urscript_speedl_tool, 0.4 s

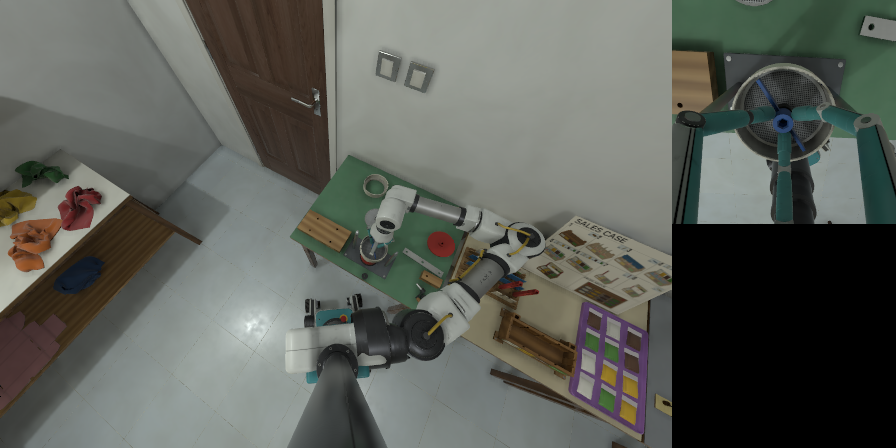R 160 911 288, -1 100 -2, 53 -1 -85, 21, tips 0 -18 198, 14 8 199, -15 9 199. Base. Camera 1080, 0 92 39, 100 0 0

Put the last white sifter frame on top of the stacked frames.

speedl(in_tool([0.133, -0.159, -0.048, 0.01, 0.00, 0.02]), a=5)
rq_move(166)
set_thumb([0.000, -0.054, 0.003])
set_index([0.048, 0.026, 0.000])
set_middle([-0.045, 0.025, 0.000])
set_base([0.000, 0.000, 0.000])
